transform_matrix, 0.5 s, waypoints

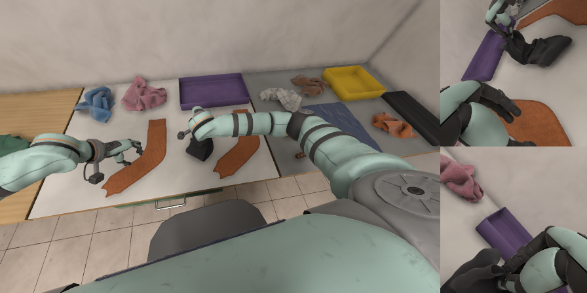R 518 -44 916, 30 -1 -95, 95 -5 30, 0, tips 12 30 105, 18 41 105, 3 44 106. L 395 202 932, 0 0 -100, -71 71 0, 35, tips 13 -15 104, 18 -63 106, 3 -64 105. Base. Head -15 55. Camera 104 -17 1397, 48 -15 -86, -26 -97 2
right matrix: 0.055 0.953 0.297 0.518 0.999 -0.053 -0.014 -0.044 0.002 0.297 -0.955 0.916; gripper: 0.000; thumb: 0.012 0.030 0.105; index: 0.018 0.041 0.105; middle: 0.003 0.044 0.106
left matrix: -0.708 -0.706 -0.002 0.395 -0.706 0.708 0.000 0.202 0.001 0.002 -1.000 0.932; gripper: 0.035; thumb: 0.013 -0.015 0.104; index: 0.018 -0.063 0.106; middle: 0.003 -0.064 0.105
base: 0.000 0.000 0.000
head: -0.263 0.959

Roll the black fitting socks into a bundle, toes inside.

right matrix: 0.054 0.949 0.310 0.513 0.999 -0.051 -0.018 -0.043 -0.001 0.310 -0.951 0.917; thumb: 0.019 0.072 0.078; index: 0.013 0.012 0.086; middle: 0.005 0.028 0.096
left matrix: -0.707 -0.707 -0.004 0.395 -0.707 0.707 0.001 0.203 0.002 0.004 -1.000 0.931; gripper: 0.036; thumb: 0.012 -0.015 0.104; index: 0.017 -0.063 0.106
